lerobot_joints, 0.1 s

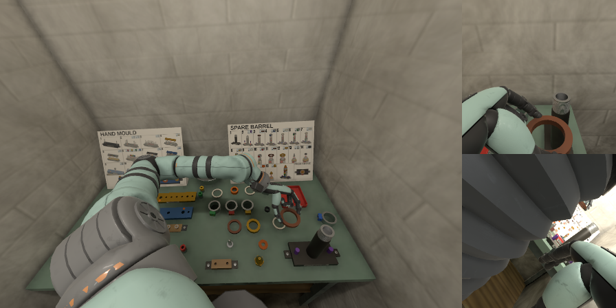R joints -48 20 -5 132 89 -59 -66, 154 -175 13, 24 27 -93, 51 78 36, 81, tips 13 -10 103, 18 89 104, 3 90 105. L joints 26 67 -32 127 94 -50 54, 373 133 198, -27 -62 -74, -92 39 1, 34, tips 14 -7 105, 13 -70 105, 6 -37 52. Torso joints 299. Base. Head 45 36. Camera 89 63 639, 53 57 -63, 70 -71 -5
{"right_j1.pos": -47.9, "right_j2.pos": 19.7, "right_j3.pos": -5.0, "right_j4.pos": 131.6, "right_j5.pos": 89.1, "right_j6.pos": -59.1, "right_j7.pos": -66.0, "right_grip.pos": 100, "right_thumb_x.pos": 12.7, "right_thumb_y.pos": -10.4, "right_thumb_z.pos": 103.3, "right_index_x.pos": 17.8, "right_index_y.pos": 89.0, "right_index_z.pos": 104.3, "right_middle_x.pos": 3.4, "right_middle_y.pos": 89.6, "right_middle_z.pos": 105.3, "left_j1.pos": 25.8, "left_j2.pos": 67.0, "left_j3.pos": -31.7, "left_j4.pos": 127.2, "left_j5.pos": 94.3, "left_j6.pos": -49.7, "left_j7.pos": 53.7, "left_grip.pos": 42, "left_thumb_x.pos": 14.1, "left_thumb_y.pos": -7.3, "left_thumb_z.pos": 104.7, "left_index_x.pos": 13.3, "left_index_y.pos": -70.1, "left_index_z.pos": 105.5, "left_middle_x.pos": 5.6, "left_middle_y.pos": -37.4, "left_middle_z.pos": 52.4, "t1.pos": 298.5, "forward.pos": 0.0, "left.pos": 0.0, "turn_left.pos": 0.0, "pan.pos": 44.9, "tilt.pos": 36.0}

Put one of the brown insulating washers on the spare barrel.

{"right_j1.pos": -48.0, "right_j2.pos": 19.8, "right_j3.pos": -5.0, "right_j4.pos": 131.9, "right_j5.pos": 89.1, "right_j6.pos": -59.1, "right_j7.pos": -65.8, "right_grip.pos": 100, "right_thumb_x.pos": 12.6, "right_thumb_y.pos": -10.3, "right_thumb_z.pos": 103.3, "right_index_x.pos": 17.8, "right_index_y.pos": 89.0, "right_index_z.pos": 104.3, "right_middle_x.pos": 3.4, "right_middle_y.pos": 89.6, "right_middle_z.pos": 105.3, "left_j1.pos": 31.2, "left_j2.pos": 55.7, "left_j3.pos": -35.2, "left_j4.pos": 130.6, "left_j5.pos": 68.5, "left_j6.pos": -59.7, "left_j7.pos": 87.4, "left_grip.pos": 24, "left_thumb_x.pos": 14.1, "left_thumb_y.pos": -26.3, "left_thumb_z.pos": 101.7, "left_index_x.pos": 14.3, "left_index_y.pos": -51.1, "left_index_z.pos": 102.5, "left_middle_x.pos": 5.6, "left_middle_y.pos": -37.4, "left_middle_z.pos": 52.4, "t1.pos": 297.1, "forward.pos": 0.0, "left.pos": 0.0, "turn_left.pos": 0.0, "pan.pos": 44.8, "tilt.pos": 36.0}
